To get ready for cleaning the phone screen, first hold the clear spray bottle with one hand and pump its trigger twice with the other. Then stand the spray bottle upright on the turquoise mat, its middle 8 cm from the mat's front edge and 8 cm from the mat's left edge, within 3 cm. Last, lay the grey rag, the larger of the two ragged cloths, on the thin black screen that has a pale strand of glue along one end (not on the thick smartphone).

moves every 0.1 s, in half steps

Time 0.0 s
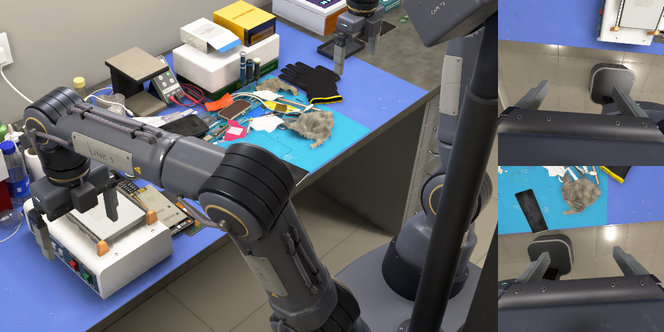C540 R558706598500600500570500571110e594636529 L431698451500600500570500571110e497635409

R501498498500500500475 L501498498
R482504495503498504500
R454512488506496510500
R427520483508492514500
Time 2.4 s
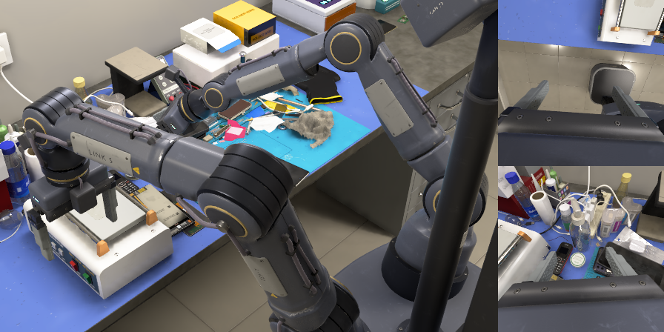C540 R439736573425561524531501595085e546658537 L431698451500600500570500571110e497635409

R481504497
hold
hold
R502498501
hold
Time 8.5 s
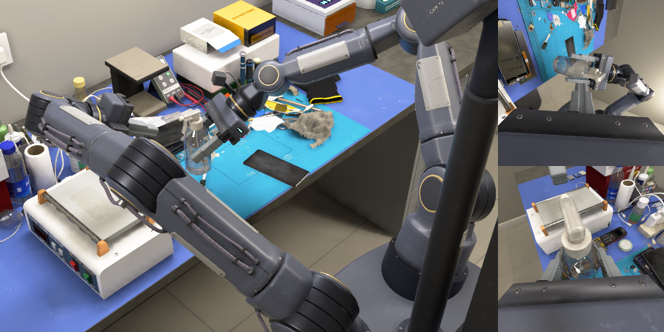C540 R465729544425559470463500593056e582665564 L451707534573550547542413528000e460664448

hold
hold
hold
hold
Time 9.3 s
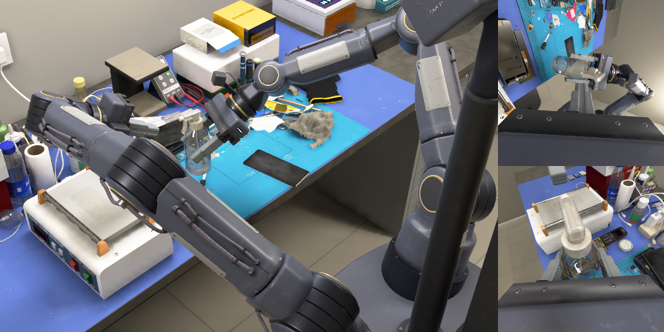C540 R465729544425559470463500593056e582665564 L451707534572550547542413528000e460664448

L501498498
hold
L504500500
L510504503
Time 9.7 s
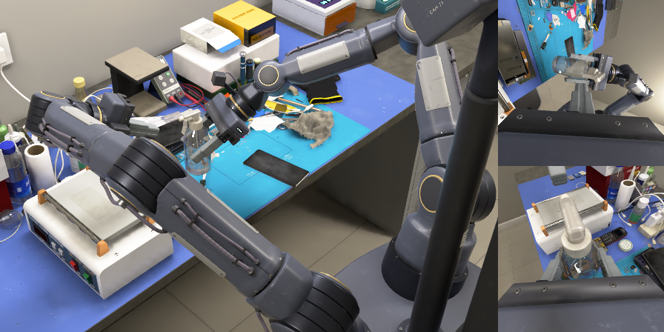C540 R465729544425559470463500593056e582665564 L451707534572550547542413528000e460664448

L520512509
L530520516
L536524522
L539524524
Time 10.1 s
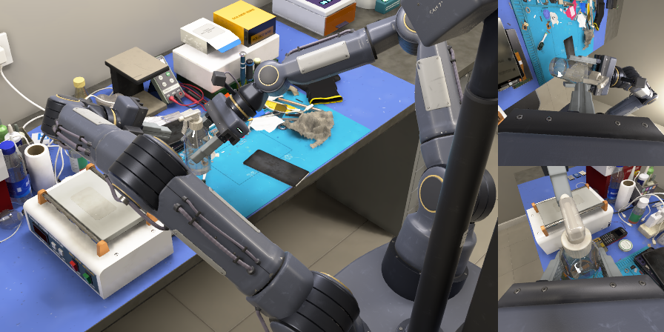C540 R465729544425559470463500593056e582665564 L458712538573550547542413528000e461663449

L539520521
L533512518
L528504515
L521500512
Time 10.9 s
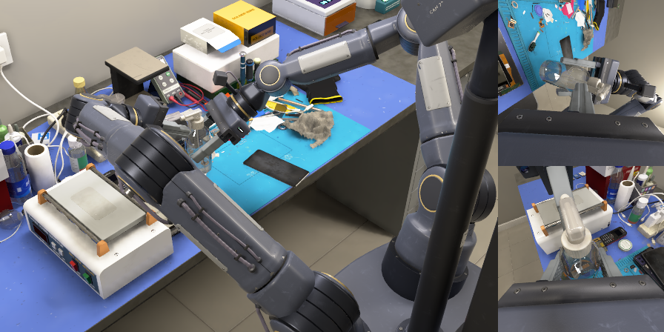C540 R466728545425558470464500593056e583665564 L465715543572550548542414528000e463662451

hold
hold
L497498494
L486498488
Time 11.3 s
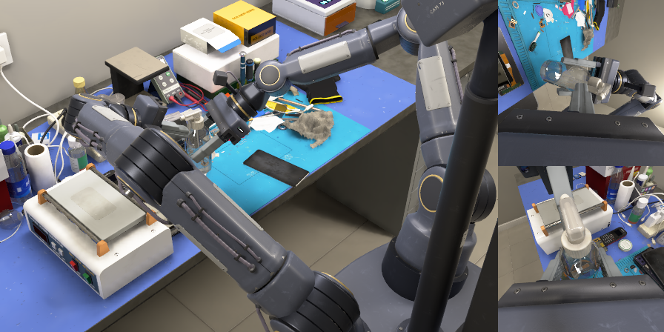C540 R466728545425558470464500593056e583665564 L465715543572550548542414528000e463662451

L480500482
L480500482
hold
hold
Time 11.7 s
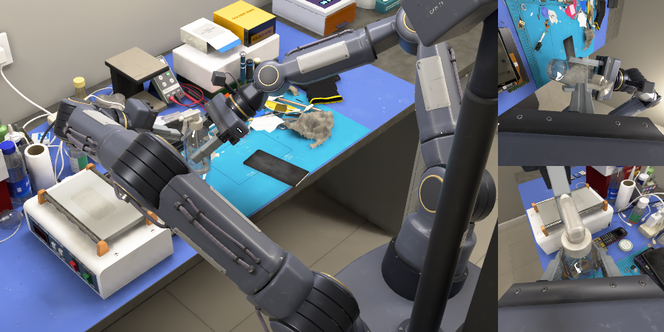C540 R465729544425559470463500593056e582665564 L461715540572550548542413528000e462663450

L511498506
L521498512
L526498514
L525498513
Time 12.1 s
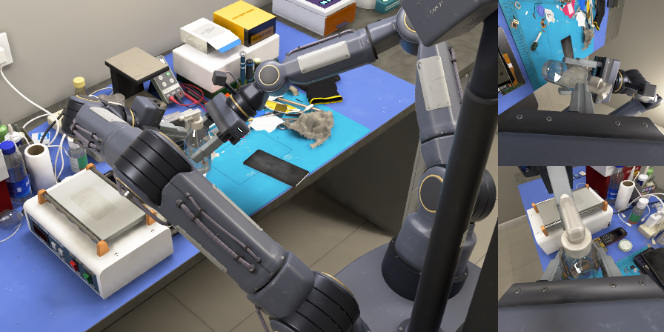C540 R465728544425559470463500593056e583665564 L464715542572550547542414528000e463662451

L518498510
hold
hold
hold
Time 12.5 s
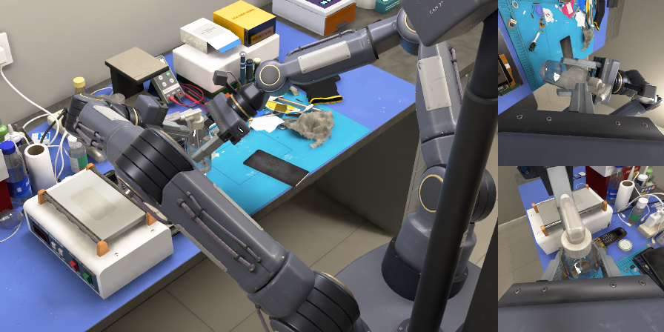C540 R466728545425558470464500593056e583665564 L465715543572550548542414528000e463662451

L502496496
L493496492
R499500497 L480494482
R501504498501502498500 L466488475
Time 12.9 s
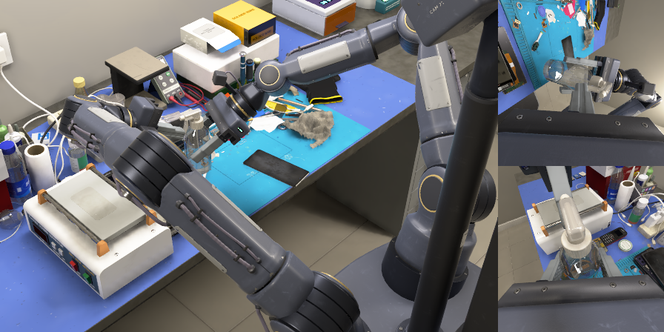C540 R465729545425559470464500593056e583665564 L462714541572550547542413528000e462662451

R509510505500508500500 L449478463
R519514511502514501500 L437470452502500501540
R531524519502520501500 L438462443502500501540
R539534524500526500500 L441454433500500500540
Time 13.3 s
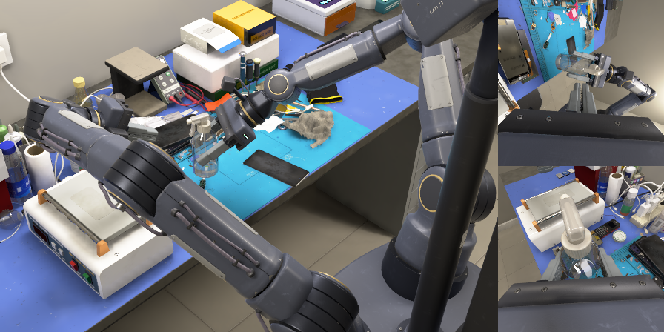C540 R470733548421559480475500597056e585663563 L449707530572550548542413527009e460663446

R545538529500530500500 L450452429500500500540
R547542530500532500500 L457452424500500500540
R543546526500530500500 L465456426500500500540
R536548522500526500500 L471462436500500500540
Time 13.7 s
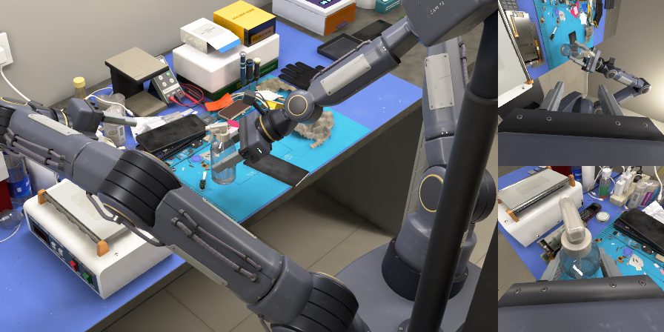C540 R479743554419559498498500600056e588660560 L439698515572550548542414528067e459662439

R526548514501518498500 L481474455500500500540
R516546509501510498500 L490484472500500500536
R509538505500504500500 L496492486
R504528500 L500496496
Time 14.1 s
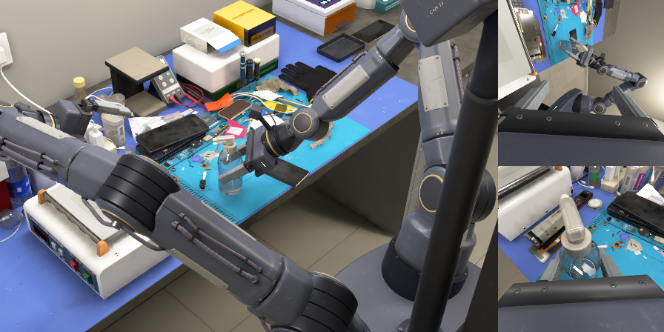C540 R482752556419559504505500600056e585663563 L437695509572550548542414528110e459661436

R503516499
R501508498500500500534
hold
hold
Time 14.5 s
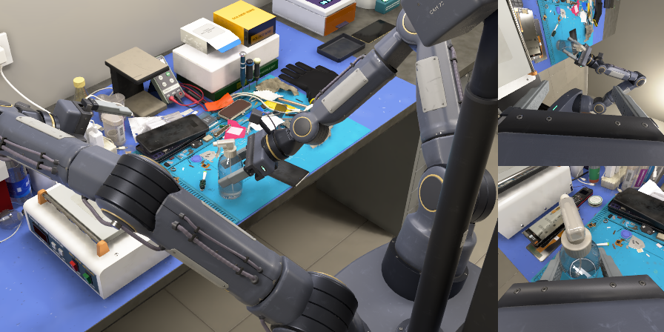C540 R482754556419559504505500600056e585665564 L437695509572550548542414528110e459661436

hold
hold
hold
hold
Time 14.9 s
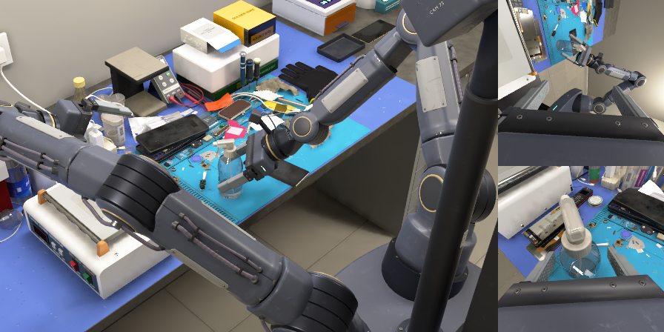C540 R482754556419559504504500600090e585665564 L437695509572550548542414528110e459661436

hold
hold
hold
R510492499
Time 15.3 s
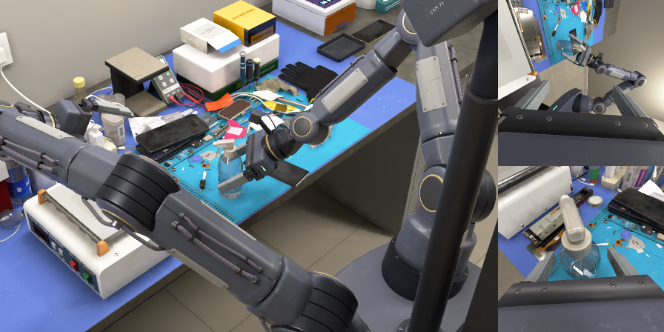C540 R482754556419559504504500600090e585665564 L437695509572550548542414528110e459661436

R521486500
R537474500
R549464497
R558458502499502497500
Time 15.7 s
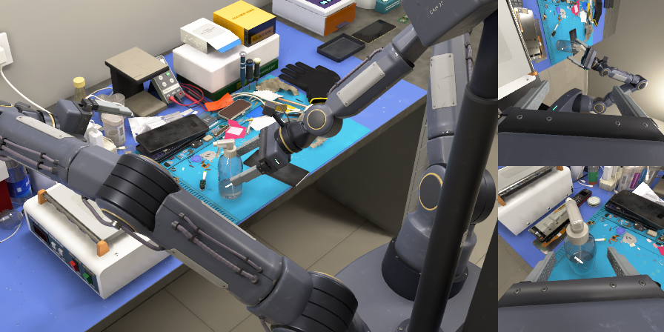C540 R489749555419559504505500600090e593660561 L437695509572550548542413528110e459661436

R563460509498504495470
R562468525496508491500
R554480539493512485500
R546490553489516478500
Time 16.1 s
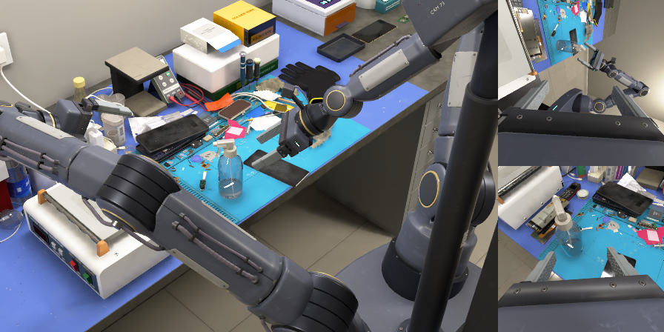C540 R503742562426567507512503599082e605652553 L437695509572550548542413528110e459661436

R543496562488520475500
R540500565488520475500
R541500568489522474500e470472468
R541500566489522474500e464478474
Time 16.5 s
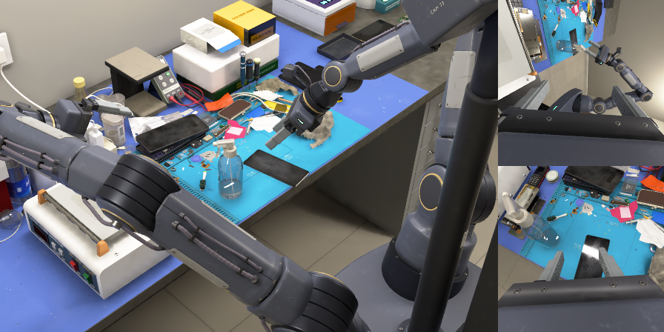C540 R512742576441580511529509595060e602646545 L437695510572550548542414528110e459661436

R543498567489522474500
R543498567489522474500
R543500567489522471500
R542500564488520473500
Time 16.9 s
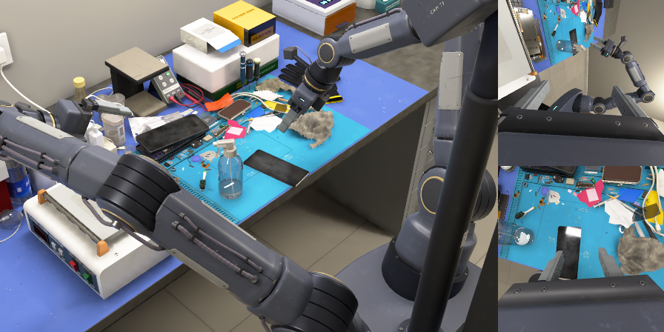C540 R520742589458590511543510590060e596644544 L437695509572550548542414528110e459661436

R542500564489520474500
R542498564489522474500
R542498564489522474500
R542498564489522474500
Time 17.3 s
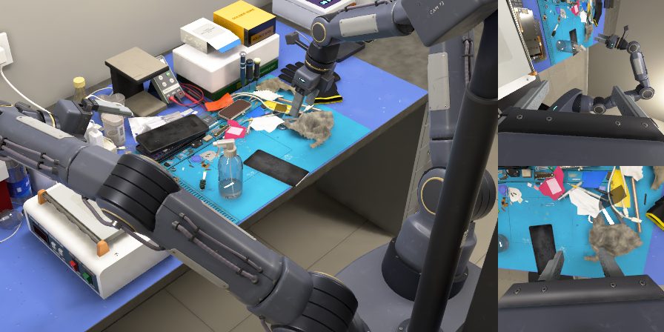C540 R529742603477597508559507581060e589648548 L437695509572550548542414528110e459661436

R542498561489520474500
R538498555490518476500
R531498547491516479500
R525498534494512485500
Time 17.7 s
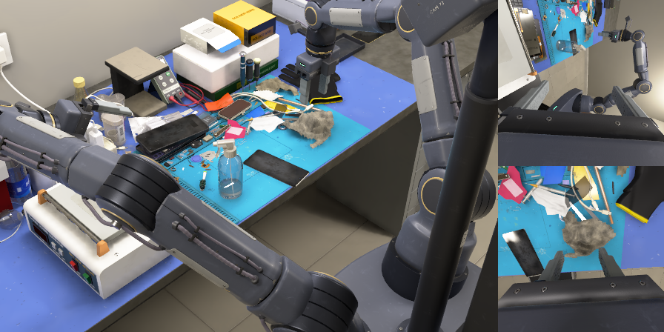C540 R537742615496600501570502571060e582654555 L437695510572550548542414528110e459661436

R513498518498506492500
R509498509500504496500
hold
R501498498500500500500
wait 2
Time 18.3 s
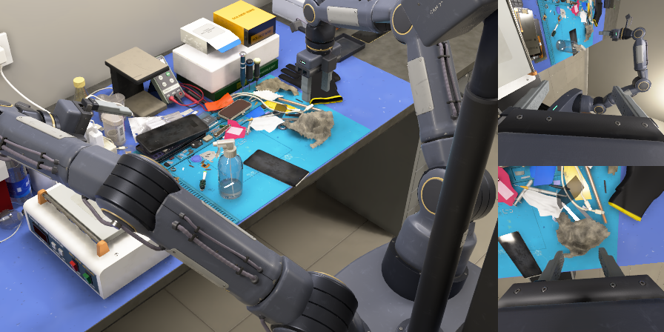C540 R539742618500600500573500569060e580657556 L437695509572550548542414528110e459661436

R501510498
R501522498
R503540499
R504556500
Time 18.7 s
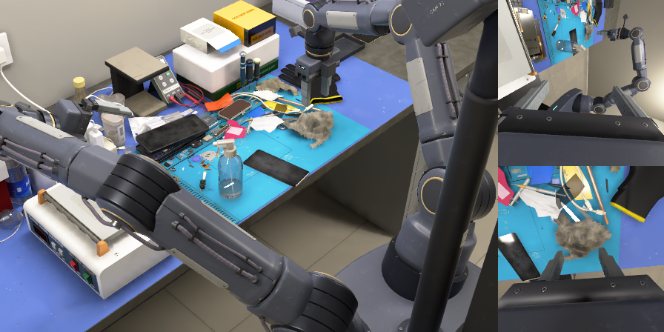C540 R539747618500600500573500569060e579658558 L437695509572550548542414528110e459661436

R504564497
R503562499
R503552499
R503540499
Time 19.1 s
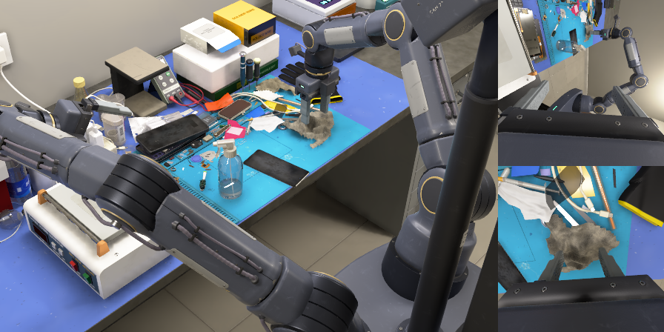C540 R539760618500600500573500569060e577663561 L437695510572550548542414528110e459661436

R501526498
R501514498
R501506498
hold
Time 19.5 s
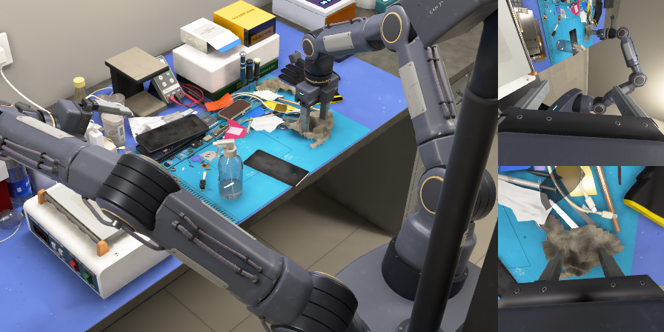C540 R539764618500600500573500569060e577664562 L437695510572550548542414528110e459661436

hold
R501498498500500500490
R501498498500500500490
R501498498500500500490
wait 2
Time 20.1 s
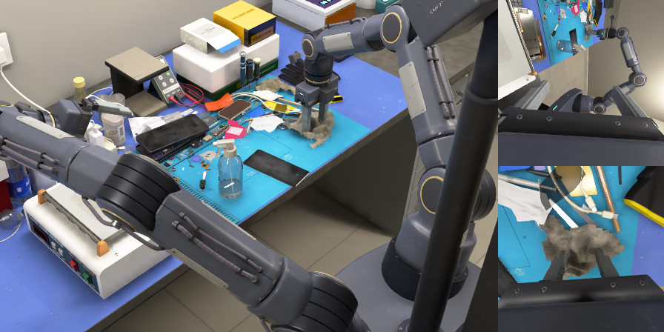C540 R539764618500600500573500569050e577664562 L437695510572550548542414528110e459661436

R501498498500500500490
R501498498500500500490
R500498500500500500490
hold
R501498498500500500490
R501498498500500500490
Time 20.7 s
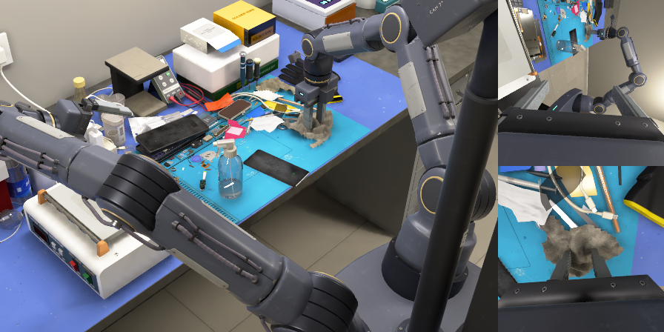C540 R539764618500600500573500569034e577665562 L437695510572550548542414528110e459661436

R501498498502500501490
R501498498502500501490
R503498499500500500490
R503500499500500500490
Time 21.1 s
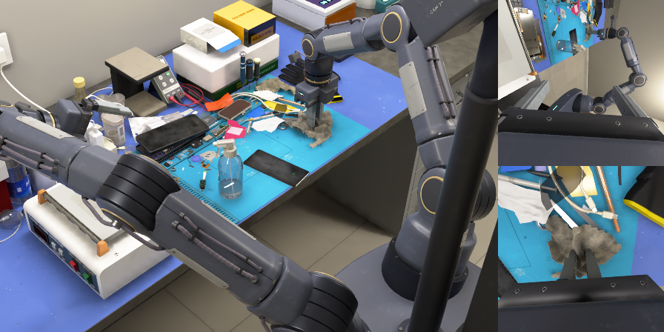C540 R539764618500600500573500569014e577664562 L437695509572550548542414528110e459661436

R501500498500500500493
R501498498500500500495
hold
hold
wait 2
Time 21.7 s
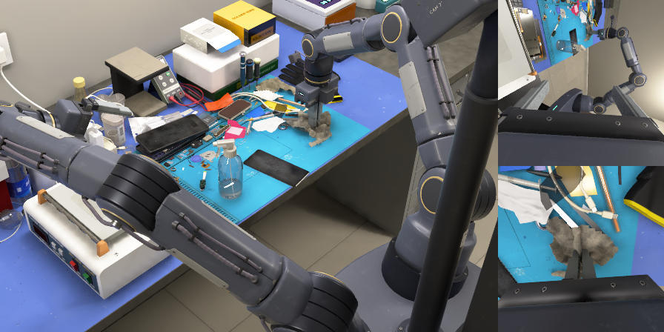C540 R539764618500600500573500569004e577664562 L437695510572550548542414528110e459661436

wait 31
R501490498
R501476498
R501458498
R501444498
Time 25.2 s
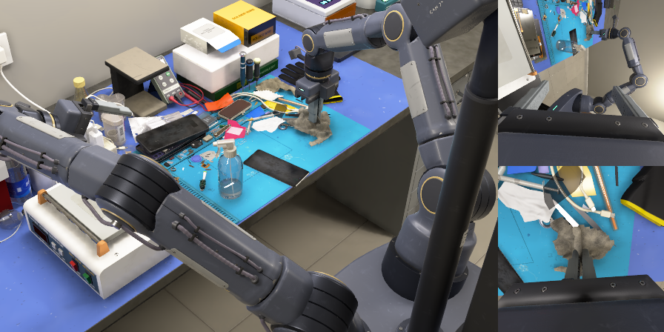C540 R539759618500600500573500569004e578662561 L437695510572550548542414528110e459661436

R498434495500502500500
R496432491500506500500
R490448481500514500500
R485464469500522500500
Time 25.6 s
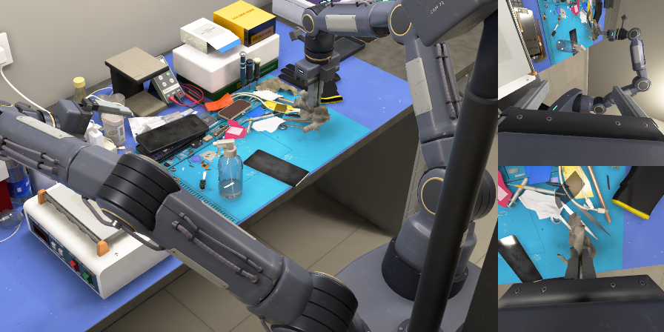C540 R538746616500600500576500565004e579657556 L437695509572550548542414528110e459661436

R478482456500528500500
R474492452500534500500
R472498451498536499500
R472500451500536500500
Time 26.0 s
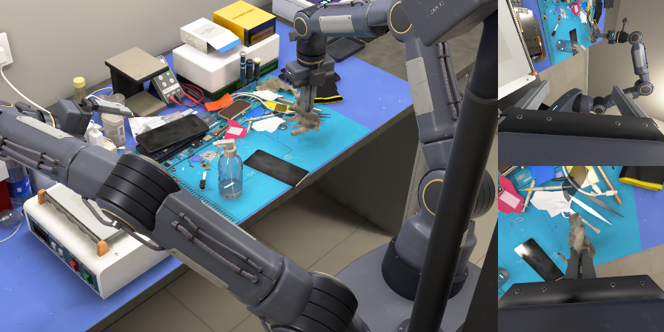C540 R532744606500600500589500545004e577652551 L437695509572550548542414528110e459661436

R473500449500536500500
R474500447500536500500
R471500448500536500500
R472500451500536500500
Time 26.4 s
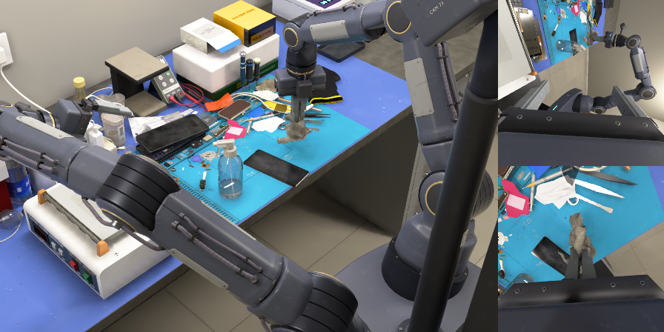C540 R526744596500600500598500520004e574649545 L437695509572550548542414528110e459661436

R471498448499536502500
R473498449499536502500
R473500449500536500500
R474500452500536500500
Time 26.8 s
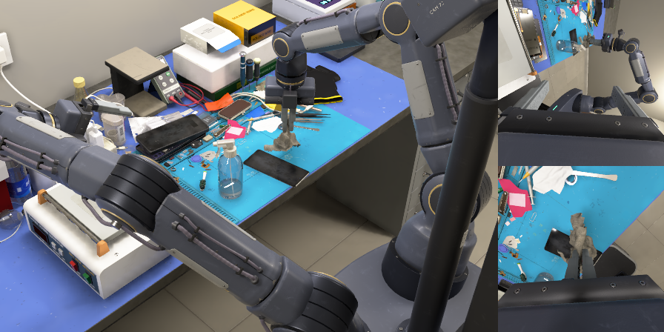C540 R520745585500600500600500492004e571646540 L437695509572550548542414528110e459661436

R477500455500532500500
R481500460500528500500
R486500472500520500500
R492498482500512500500
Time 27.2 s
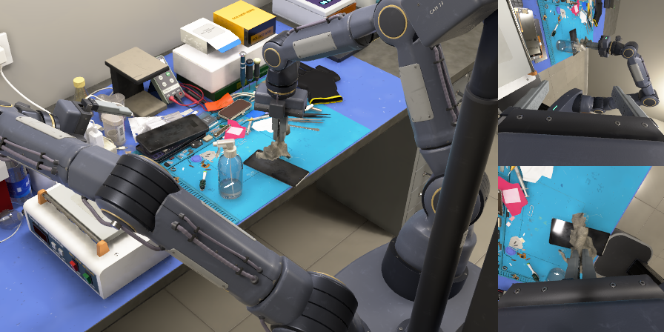C540 R515745577500600500596500473004e568644536 L437695509572550548542413528110e459661436

R498498492
hold
hold
hold
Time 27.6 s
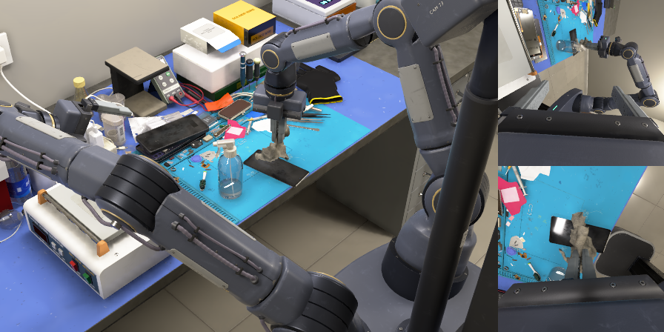C540 R514745576500600500595500470004e567644535 L437695509572550548542413528110e459661436

hold
hold
R502506501
R502518501
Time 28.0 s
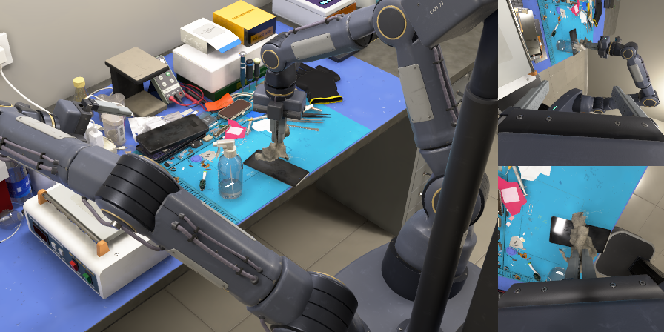C540 R514745576500600500596500470004e567644535 L437695509572550548542413528110e459661436

R502532501
R501544503500502500500
R503554504
R503554504
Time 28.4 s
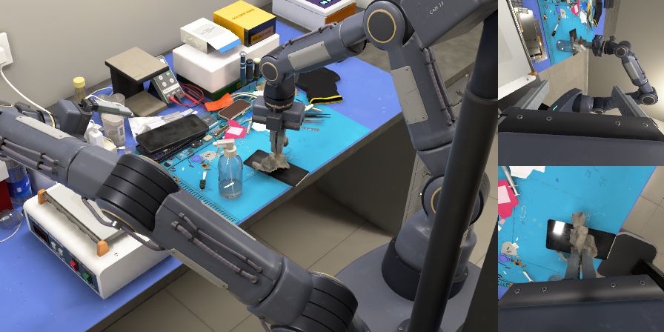C540 R514754577500600500595500470004e563648538 L437695509572550548542414528110e459661436

R502546501
R501536498
R501522498
R503512499
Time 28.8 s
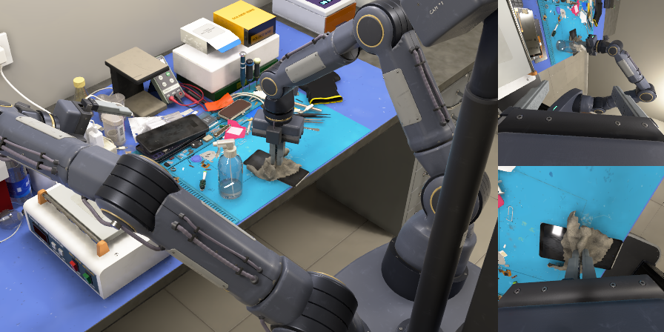C540 R514763577500600500595500470004e560651540 L437695509572550548542413528110e459661436

R502504501
hold
hold
hold
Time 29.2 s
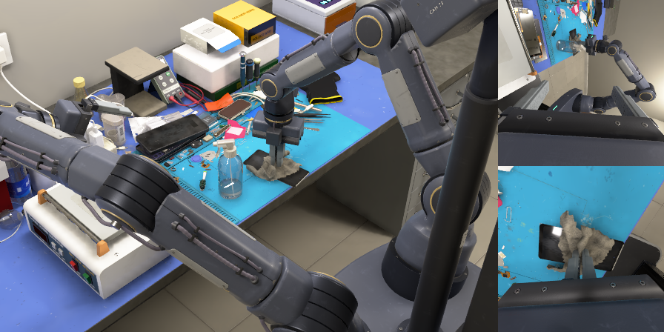C540 R514764577500600500595500470004e559652541 L437695509572550548542413528110e459661436

hold
R503498499500500500540
R503498499500500500540
R503498499500500500540
R501500498500500500540
R500500500499500502538
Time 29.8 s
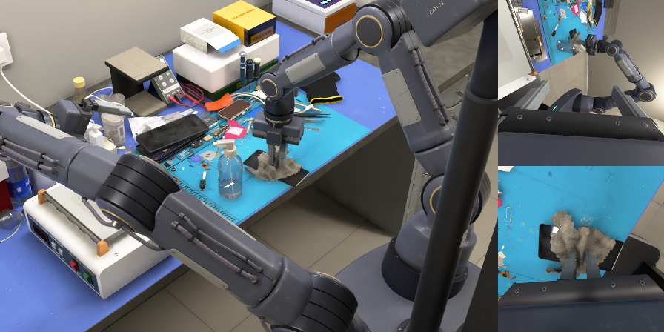C540 R514763577500600500595500470014e559651541 L437695509572550548542413528110e459661436

hold
R503498499500500500500
hold
hold
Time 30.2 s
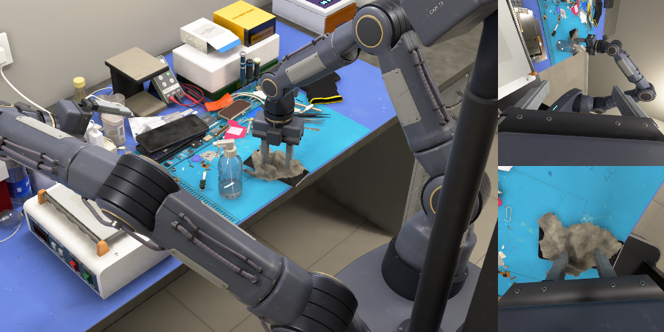C540 R514764577500600500595500470045e560651541 L437695509572550548542413528110e459661436

R502492501
R502484501
R503470499
R504456500500500500540
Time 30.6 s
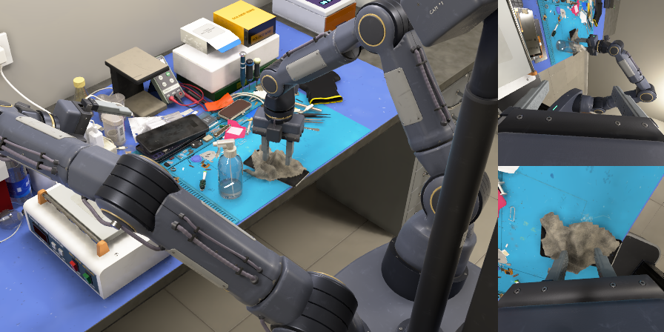C540 R514761577500600500595500470045e561650540 L437695509572550548542413528110e459661436

R507438504500500500540
R511424508500500500540
R517416511500500500540e542476489
R520416513500500500540
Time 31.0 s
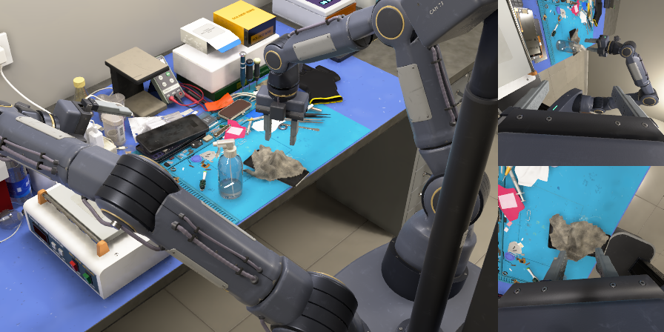C540 R516745578500600500595500470056e569645537 L437695509572550548542413528110e459661436

R520422513500500500540
R515434510500500500540
R511452508
R508468507
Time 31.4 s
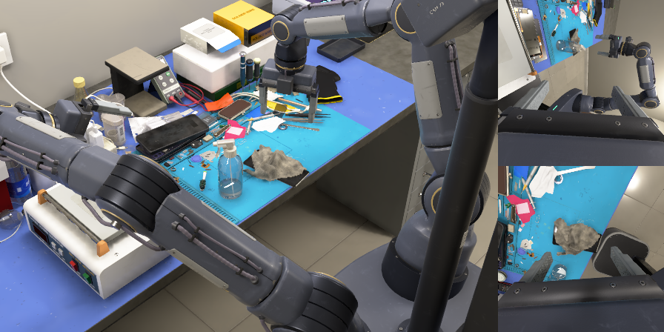C540 R519731581500600500595500470102e575641534 L437695509572550548542413528110e459661436

R507482504
R504492500
hold
hold
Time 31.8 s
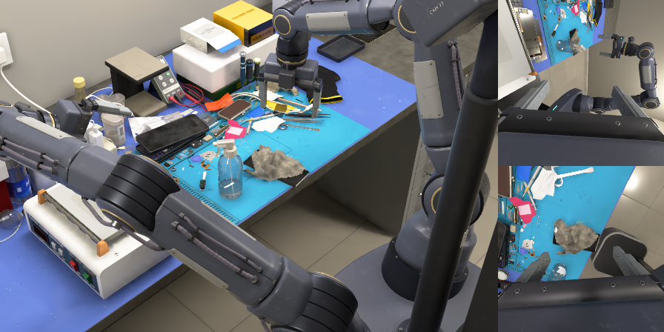C540 R520728581500600500595500470110e576641534 L437695509572550548542413528110e459661436

hold
hold
hold
hold
